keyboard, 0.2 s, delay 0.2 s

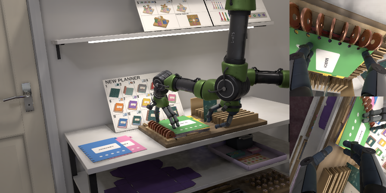R 284 441 1401, -59 74 33, -64 -67 36, 26, tips 0 -22 146, 12 21 147, -12 21 146. L 69 449 1484, 19 98 9, -56 3 83, 126, tips 0 73 145, 12 -69 148, -12 -71 147. Base. Camera 1295, -2 21 98, 100 8 0

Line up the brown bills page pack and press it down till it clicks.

R> x1 L> a2 r1 s2 x4 index 0 -1 0
